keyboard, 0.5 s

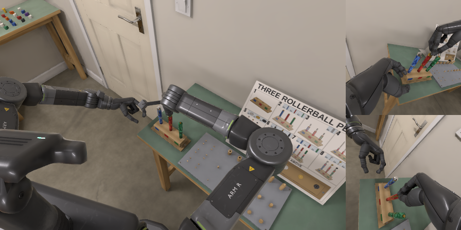R -50 711 559, 0 100 0, -15 0 99, 0, tips 16 41 124, 24 48 125, 6 47 123, -10 42 59, -22 40 53. L -187 787 598, 62 57 -54, -66 0 -75, 29, tips 15 -25 125, 24 -69 126, 6 -69 126, -10 -40 66, -21 -39 59. Base. Camera 868, -4 79 61, 100 5 0

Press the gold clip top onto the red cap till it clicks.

R> r1 s1 thumb 0 1 -1 index 0 2 0 middle 0 1 0 ring 0 -1 2 little 1 -1 3
